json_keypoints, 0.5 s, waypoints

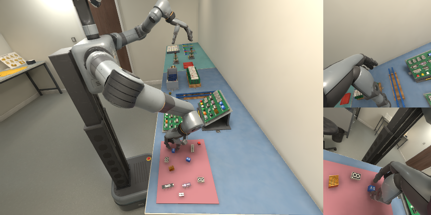R 323 -357 894, 0 0 -100, -72 69 0, 13, tips 17 26 124, 25 67 125, 6 44 75, -13 41 66. L 551 95 1323, 0 0 -100, -100 0 0, 96, tips 17 13 122, 29 -106 123, 6 -107 125, -18 -107 121. Base. Camera 221 -877 1509, 11 82 -56, 97 -22 -12
{"right": {"points": [322.9, -356.8, 1014.1, 334.4, -368.2, 894.1, 311.0, -345.7, 894.1], "thumb": [16.9, 26.2, 123.6], "index": [25.3, 66.9, 125.3], "middle": [5.6, 43.6, 74.9], "ring": [-13.1, 40.6, 66.3]}, "left": {"points": [551.2, 94.9, 1442.6, 493.1, 94.8, 1322.6, 609.1, 94.9, 1322.6], "thumb": [16.9, 12.7, 122.0], "index": [29.1, -106.0, 123.5], "middle": [5.6, -106.9, 124.6], "ring": [-18.0, -107.0, 121.0]}, "base": [0.0, 0.0, 0.000]}

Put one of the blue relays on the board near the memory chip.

{"right": {"points": [323.4, -356.5, 999.8, 334.0, -367.1, 879.8, 312.4, -346.4, 879.8], "thumb": [16.9, 28.2, 123.6], "index": [25.3, 62.9, 125.3], "middle": [5.6, 43.7, 75.0], "ring": [-13.2, 40.6, 66.4]}, "left": {"points": [551.2, 95.1, 1442.9, 493.2, 95.0, 1323.0, 609.2, 95.1, 1322.9]}, "base": [-0.1, 0.0, 0.000]}
